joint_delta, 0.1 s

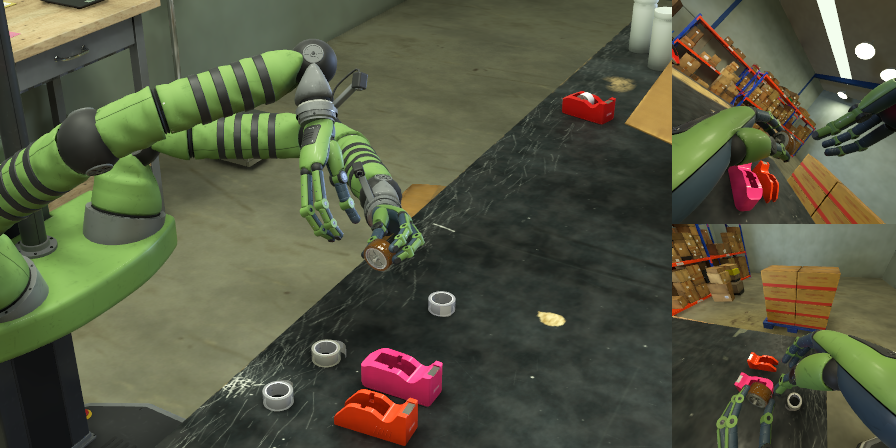R joints -18 57 45 48 -94 105 137, 779 -22 239, 51 6 -86, 3 -100 -5, 42, tips 17 47 145, 23 104 144, 6 102 144. L joints 36 78 79 84 8 10 -28, 783 -17 165, 0 -99 -11, -94 4 -34, 39, tips 17 -62 142, 24 -116 142, 5 -115 144. Torso joints 445. Camera 1527 -1199 986, -48 73 -48, 84 54 -3

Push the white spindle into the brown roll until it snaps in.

R464519454520460499615499t500500500i500500500m500500500 L501505504501499498497485t505474489i499515503m501513501
